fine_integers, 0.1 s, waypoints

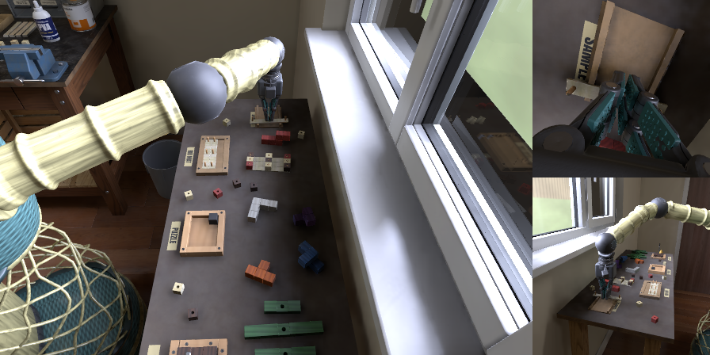R 936 45 40, 0 1 -100, 88 -47 0, 5. Base. Camera 400 -803 779, 36 58 -73, 86 -52 1
93620,4502,4049,-26841,-16206,-109,461,0,0,0

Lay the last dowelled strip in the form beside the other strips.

93597,4510,5214,-26882,-16060,-101,3,33,0,0
